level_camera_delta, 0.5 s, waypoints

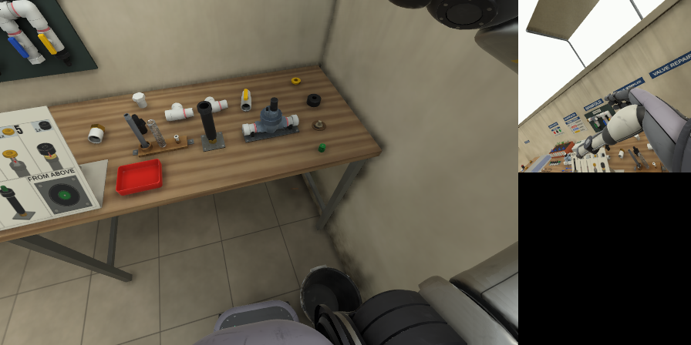R -51 6 245, -99 0 -11, -11 -19 98, 81, tips 13 -10 103, 18 89 104, 3 90 105, -11 90 102. Base. Head -9 55. Camera 623, 0 82 57, 100 0 0

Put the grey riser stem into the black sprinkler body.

R500500500 B521494510
